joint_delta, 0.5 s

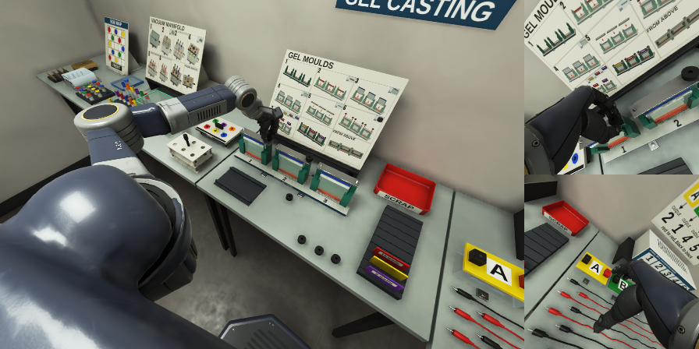R joints 80 66 -63 111 62 -87 17, 452 -359 203, 0 0 -100, 100 0 0, 96, tips 15 -12 123, 21 106 124, 4 106 125, -13 107 122, -28 104 102. L joints 66 86 -92 79 77 -52 18, 586 389 141, 0 -1 -100, -100 -2 0, 17, tips 15 -28 125, 24 -59 125, 7 -60 126, -10 -43 56, -22 -42 51. Torso joints 558. Base. Head 37 49. Camera 95 47 617, 52 40 -75, 60 -80 0

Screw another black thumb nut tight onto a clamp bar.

R500500500501500500500500 L497499502492502500493485t503485496i498509497m500504499r500501500l500500500 B500500500
